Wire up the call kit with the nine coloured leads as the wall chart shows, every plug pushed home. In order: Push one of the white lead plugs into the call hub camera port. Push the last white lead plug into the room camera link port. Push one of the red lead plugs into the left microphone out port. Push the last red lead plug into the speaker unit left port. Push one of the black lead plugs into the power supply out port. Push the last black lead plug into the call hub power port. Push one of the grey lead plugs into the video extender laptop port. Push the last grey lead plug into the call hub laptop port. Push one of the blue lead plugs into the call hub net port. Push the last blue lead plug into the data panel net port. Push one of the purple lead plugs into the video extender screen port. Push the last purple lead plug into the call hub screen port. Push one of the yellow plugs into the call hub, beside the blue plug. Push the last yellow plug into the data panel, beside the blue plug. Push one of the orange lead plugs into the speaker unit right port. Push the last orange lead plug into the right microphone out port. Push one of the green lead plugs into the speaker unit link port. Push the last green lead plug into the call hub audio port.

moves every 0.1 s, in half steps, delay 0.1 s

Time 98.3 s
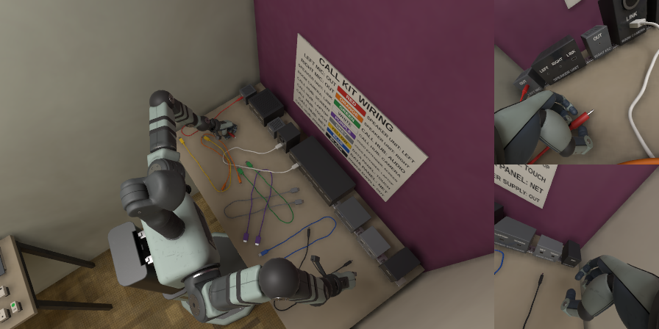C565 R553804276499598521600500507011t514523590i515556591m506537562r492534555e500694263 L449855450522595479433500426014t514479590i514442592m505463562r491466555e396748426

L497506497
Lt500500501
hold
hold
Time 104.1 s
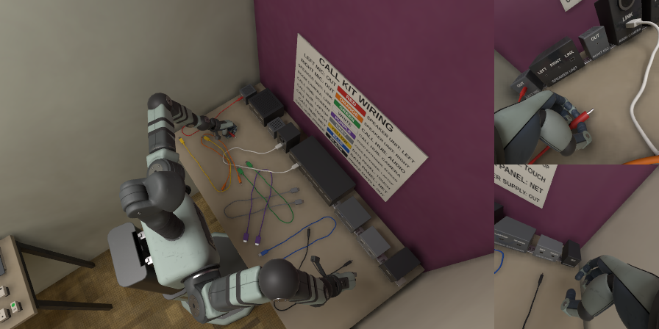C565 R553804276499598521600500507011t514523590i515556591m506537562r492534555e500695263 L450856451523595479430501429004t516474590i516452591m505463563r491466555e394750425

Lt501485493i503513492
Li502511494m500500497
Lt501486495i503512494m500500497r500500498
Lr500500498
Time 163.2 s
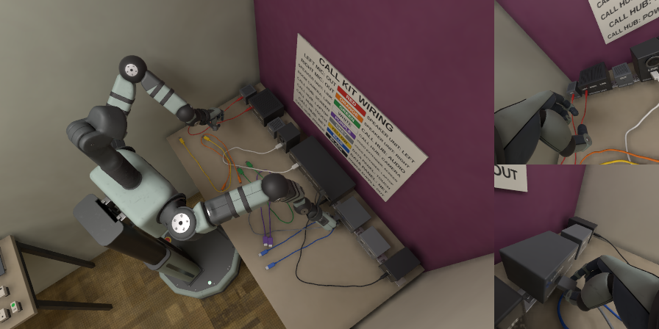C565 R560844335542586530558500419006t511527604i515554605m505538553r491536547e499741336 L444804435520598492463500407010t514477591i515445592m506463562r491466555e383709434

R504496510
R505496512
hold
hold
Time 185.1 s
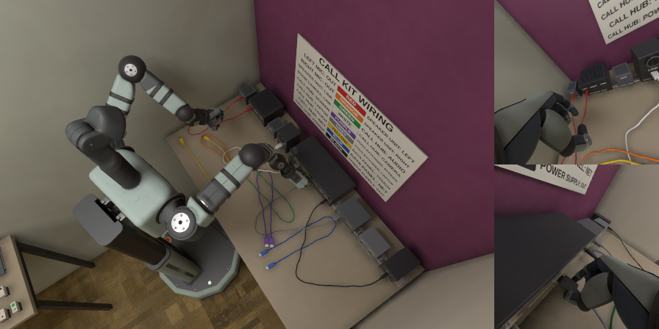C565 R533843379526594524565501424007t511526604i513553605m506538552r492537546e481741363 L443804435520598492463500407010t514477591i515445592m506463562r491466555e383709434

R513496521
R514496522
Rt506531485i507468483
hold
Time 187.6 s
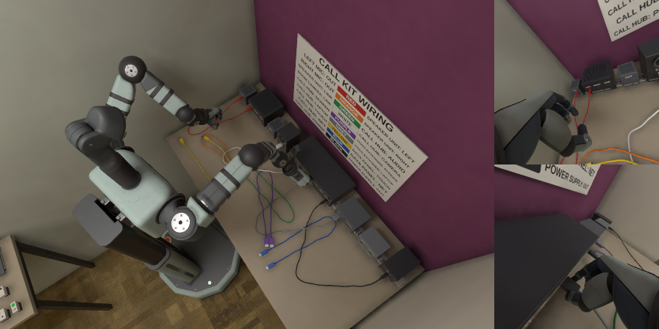C565 R535843381525594523564502423008t507526603i513556606m506538552r492537546e481742363 L442804437520598494470500404010t514477591i515445592m506463562r491466555e384709433

R495496497497498503500t501499500 L448498538500440500500
R495494497497500503500t500498500i500499500 L445498538500436500500e516498485
R496492498t500495500i500502500 L447498536500436500500e519496483
R495490497500500503500t503494500i501503499m500499504r500499504 L451498535500442500500e518494481
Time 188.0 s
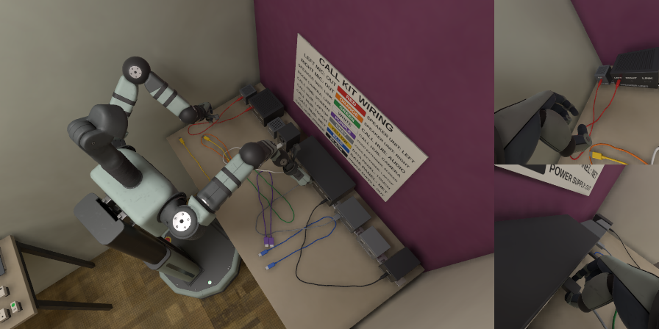C565 R535842382523595521565501424010t507525603i512558606m506538552r492537546e481741363 L432804446521598502513500401010t514477591i515445592m506463562r491466555e387708430

R491482492t504495501i501503499m500498506 L463498528501456501500e515494481
R487472488499498501500t504498501i500500499m500499507r500499504 L476498518501472501500e510500491
R477460477499494499500t503499501i500499500m500500505r500499504 L488498508500486500500e506502498
R471454467502486496500i500498500m500500504r500499504
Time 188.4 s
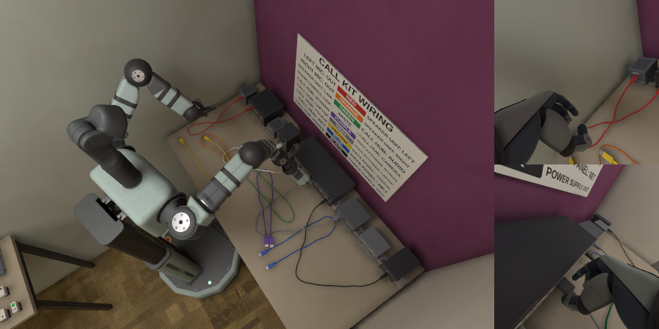C565 R533839380521595521565502424017t510519604i513561605m506536558r492536550e481737362 L424804453519598510546500411010t514477591i515445592m506463562r491466555e390706427

R477456462505470493500r500499504
R487462458508456491500r500499503
R495474459508446491500
R501486462507440493500
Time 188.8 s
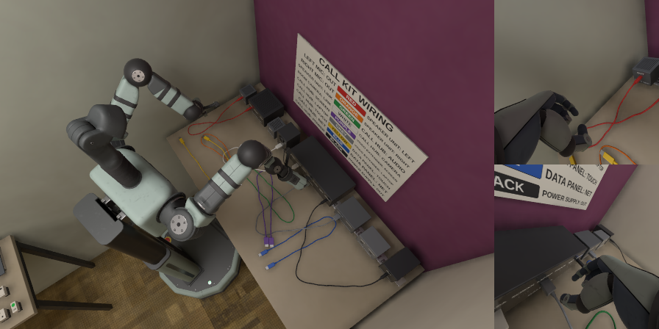C565 R529829373521594529580501440016t512519605i513559605m506536562r492534555e483723355 L424804453519598510547500412010t514477591i515445592m506463562r491466555e390706426

R505494463504438496500
R505498461503438497500m500500501
R502498458503438497500
R500498457503438497500
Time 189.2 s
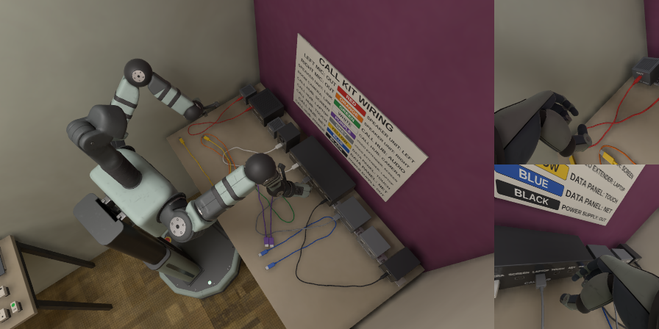C565 R529828365507592539598500481016t512519605i513559605m506536562r492534555e490717338 L424804453519598510547500412010t514477591i515445592m506463562r491466555e390706426

R497498454503436497500
R494498452504434499500
R492496449504434499500
R486498445504434499500
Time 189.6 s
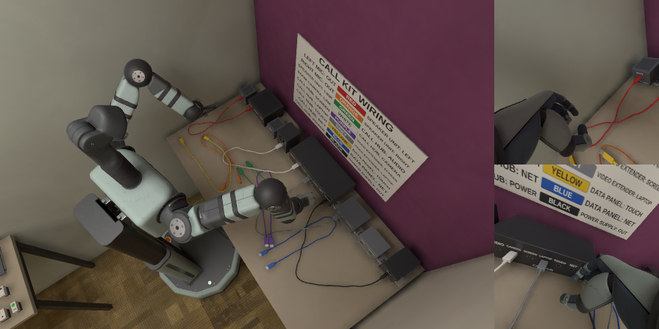C565 R528828355490591540596499527016t512519605i513559605m506536562r492534556e497719320 L424804453519598510547500412010t514477591i515445592m506463562r491466555e390706427

R482500441503434500500
R478500436501434501500
R473500433501434501500
R470502430501436501500
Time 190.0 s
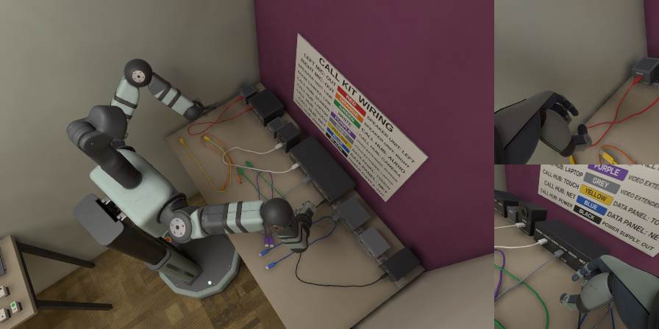C565 R524828343471590533572498569016t512519605i513559605m506536562r492534556e500725308 L424804453519598510547500412010t514477591i515445592m506463562r491466555e390706427

R467502427501436501500
R463502423500436503500
R461504420499436501500e502532463
R458508420499436501500e501532462
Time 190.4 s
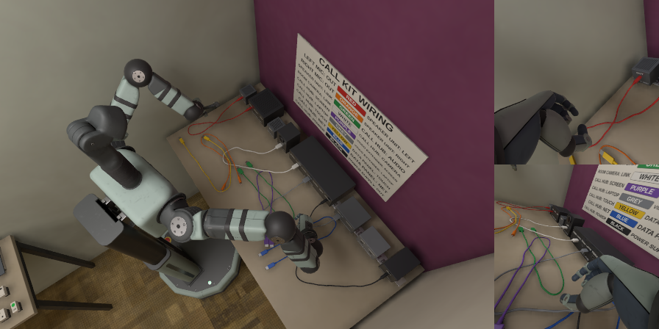C565 R517829326458589516532498595016t512519605i513559605m506536562r492534556e501733301 L424804453518598510547500412010t514477591i515445592m506463562r491466555e390706427

R457516418500436503500e499534466
R455526417498438504500e501538480
R455536419497440503500
R456540424497442503500e507538507
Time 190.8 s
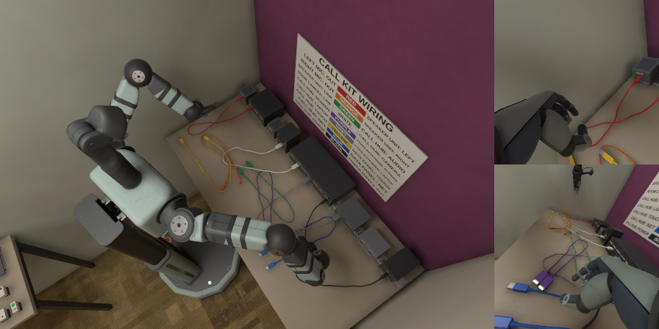C565 R508833308454589495484498599016t512519605i513559605m506536562r492534556e502740295 L424804453519598510547500412010t514477591i515445592m506463562r491466555e390706427

R465532443497456503500
R475522463499472501500
R486510481500484500500
R492502494
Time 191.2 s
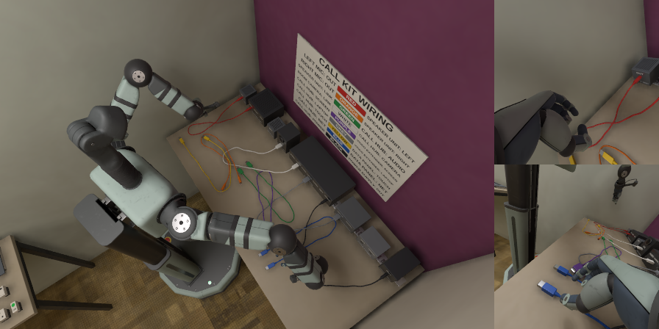C565 R501840294457588478453498588016t512519605i513559605m506536562r492534556e503747297 L424804453518598510547500412010t514477591i515445592m506463562r491466555e390706427

hold
R497498500
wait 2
R496498501 L496500501
R494496502
L496500501
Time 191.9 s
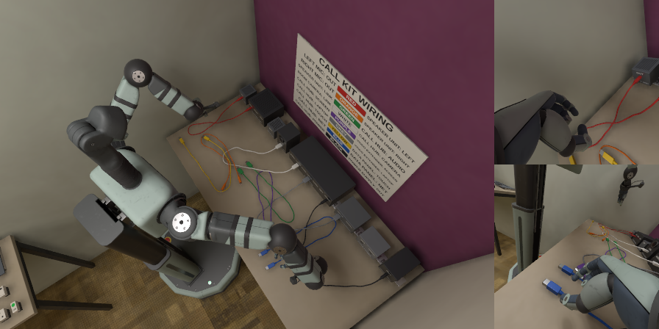C565 R501841293457588477450498587016t512519605i513559605m506536562r492534556e503748297 L424804453518598510547500412010t514477591i515445592m506463562r491466555e390706427

hold
hold
hold
R491502502490502495500t501504500i500498500
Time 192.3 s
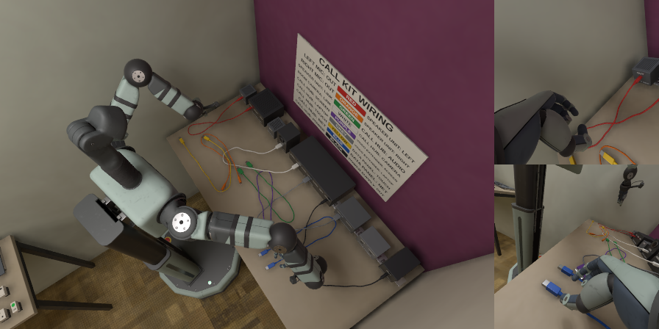C565 R501840294457588477450498587016t512519605i513559605m506536562r492534556e503747298 L424804453518598510547500412010t514477591i515445592m506463562r491466555e390706427

R484506506482502492500t501506500i500496500
R480508510475502487500t500505500
R480510510471504486500t500505500i500496500
R478510509470504484500i500496500
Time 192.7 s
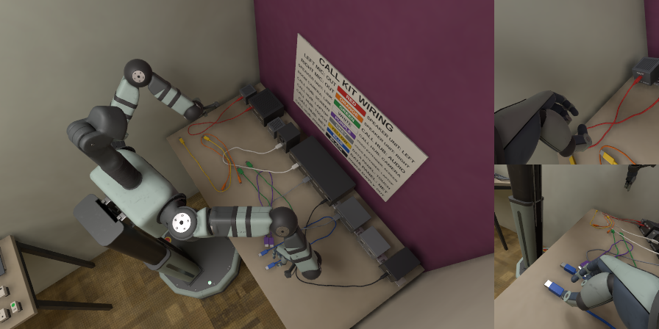C565 R498842294463586465452515587009t513524605i513556605m506536562r492534556e504745309 L424804453518598510547500412010t514477591i515445592m506463562r491466555e390706427

R477512507470502484500t500501500i500499500
R478512506471502486500t501508498i501493498m500500499r500500499
R481514506474502486500t500501500i500499500m499500500r499500500
R487522503484502491500t500504499i500497499r499500500
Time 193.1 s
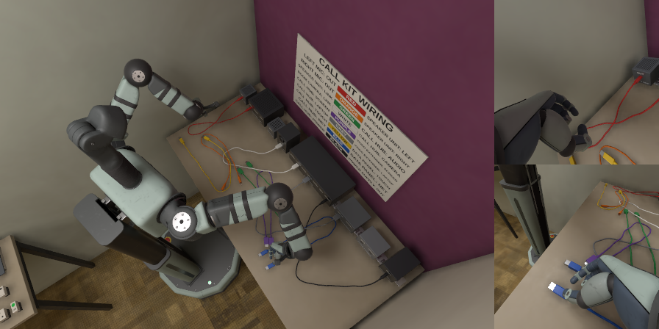C565 R494845295472580447457539582002t513529604i513551604m506536562r492534555e501743328 L424804453518598510547500412010t514477591i515445592m506463562r491466555e390706427

R491526502492502497500t500510496i501490497m500500498r500500498
R497524500t499498501i499501501m500501500r501500500
R500518500t500501500i500500501
R497510500t500493502i499506502m500500501
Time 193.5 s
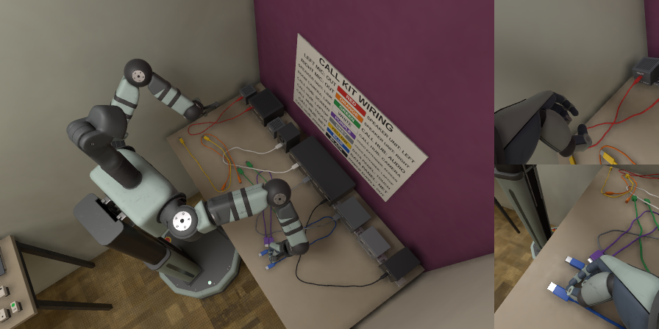C565 R493850295473577442459545579000t513533603i514548604m505537561r492534554e500747333 L424804453518598510547500412010t514477591i515445592m506463562r491466555e390706427

R497504500m500500501r500500501
R497504497497500497500t499496501
R499502493495500497500t499497500
R502500490t498497500
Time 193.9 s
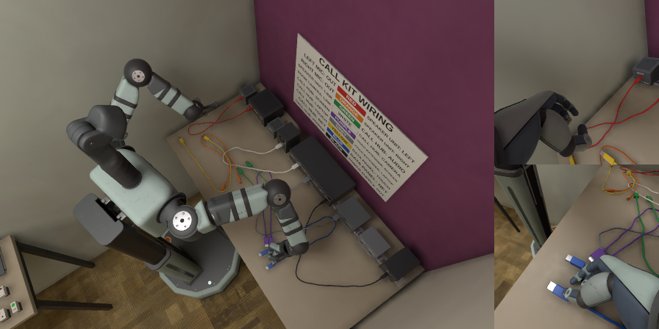C565 R493851295474577441460547579004t514528604i513551605m505537563r492534556e500748333 L424804453519598510547500412010t514477591i515445592m506463562r491466555e390706427

R502500490t498498500
R502498490504500502500
R502498490511498503500t500501500
R502498490517498507500
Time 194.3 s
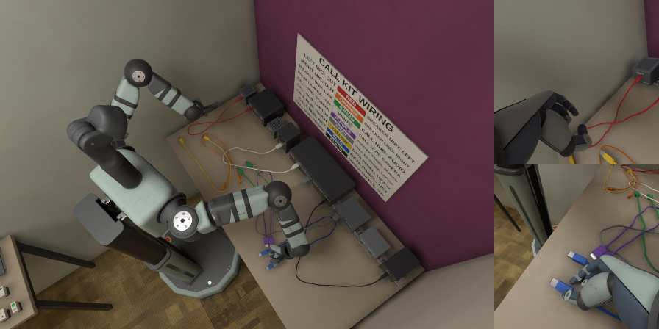C565 R494851293474577442459545579006t512525604i513551605m505537563r492534556e501748332 L424804453518598510547500412010t514477591i515445592m506463562r491466555e390706427

R502500490519500510500t500502500
R502502490523500514500
R502502490527500516500
R502502490525500513500t499503500
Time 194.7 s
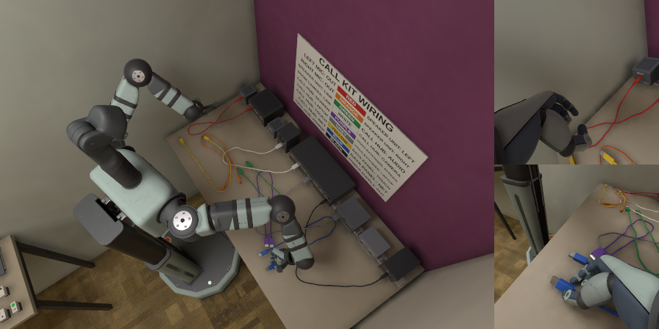C565 R495852292467583455456529585007t513525605i513552605m505537563r492534556e503750320 L424804453519598510547500412010t514477591i515445592m506463562r491466555e390706427

R500500494521500508500
R499500496512500505500
hold
Rt500502499
